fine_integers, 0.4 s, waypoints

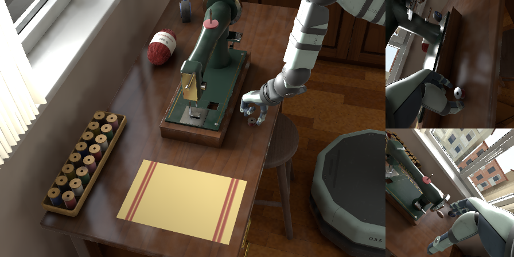R 465 58 356, 0 0 -100, 100 0 0, 81, tips 13 -10 103, 18 89 104, 3 90 105, -11 90 102. L 464 318 28, 9 18 -98, -87 50 1, 23, tips 13 -14 105, 13 -64 106, 5 -37 62, -8 -34 56. Camera 268 1339 1109, 24 -63 -73, -95 -30 -6
46514,5820,35650,22205,22214,-37,8060,1251,-1033,10330,1776,8897,10428,329,8961,10529,-1056,8988,10218,46360,31846,2751,-14810,25664,1667,2332,1286,-1416,10459,1284,-6365,10557,516,-3651,6244,-849,-3370,5560

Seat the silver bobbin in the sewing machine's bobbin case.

46518,5816,35640,22224,22205,-44,8060,1251,-1033,10330,1776,8897,10428,329,8961,10529,-1056,8988,10219,46416,31836,1753,-14808,25663,1657,2327,1283,-1441,10458,1264,-6334,10531,531,-3655,6308,-849,-3370,5639
